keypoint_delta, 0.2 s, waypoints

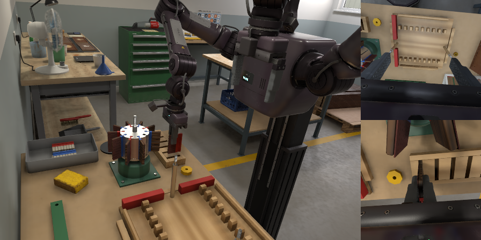R 16 502 882, 0 100 0, -47 0 89, 7. L 183 186 599, 0 100 0, 46 0 -89, 110. Base. Camera 609, 4 43 90, 100 -9 0

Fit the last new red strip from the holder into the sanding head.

R500480500497499506504499493 L500500500501500500501500500 B500500500
